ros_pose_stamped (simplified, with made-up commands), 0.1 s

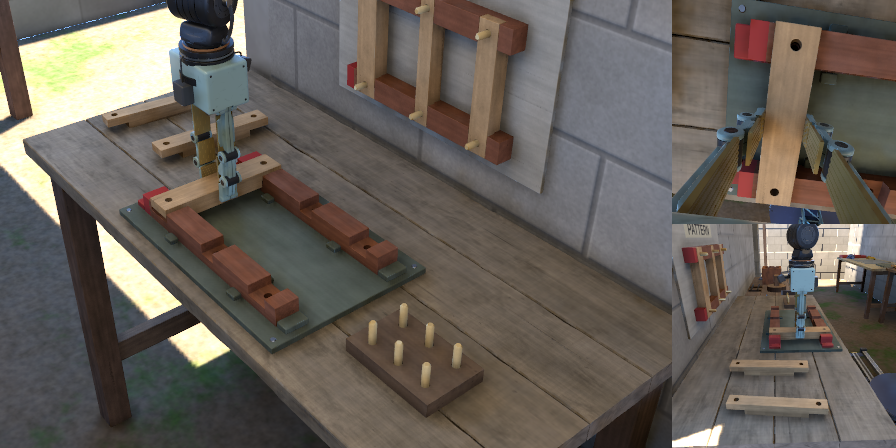R 761 262 857, 0 0 -100, 0 -100 0, 51. Camera 74 -920 1693, 52 64 -57, 78 -63 0
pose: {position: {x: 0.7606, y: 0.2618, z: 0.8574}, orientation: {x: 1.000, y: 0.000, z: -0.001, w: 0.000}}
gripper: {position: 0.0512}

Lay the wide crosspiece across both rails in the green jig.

pose: {position: {x: 0.7607, y: 0.2618, z: 0.8522}, orientation: {x: 1.000, y: 0.000, z: 0.000, w: 0.000}}
gripper: {position: 0.0416}
